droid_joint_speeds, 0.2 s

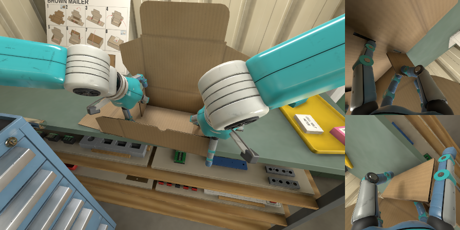R joints 74 18 -104 93 35 -74 28, 452 -51 56, 57 -7 -82, 11 99 -1, 55, tips 0 -33 123, 93 0 111, 0 35 123, -92 0 112. L joints 46 41 -74 98 15 -57 -15, 520 166 63, 65 -12 -75, 18 98 -1, 0, tips 0 5 121, 74 0 122, 0 -5 123, -48 0 123. Torso joints 600. Base. Head 9 42. Camera 157 12 350, 73 11 -67, 15 -99 0

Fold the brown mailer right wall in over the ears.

[-0.07, -0.01, 0.01, -0.08, 0.07, 0.11, -0.07, 0.70, 0.000, 0.000, 0.000, -0.005, 0.000, 0.005, 0.000, -0.005, 0.000, -0.009, 0.000, -0.009, 0.00, -0.01, 0.00, 0.00, 0.00, -0.01, 0.00, 1.00, 0.000, 0.000, 0.000, 0.000, 0.000, 0.000, 0.000, 0.000, 0.000, 0.000, 0.000, 0.000, 0.000, 0.000, 0.000, 0.00, 0.00, 0.00]
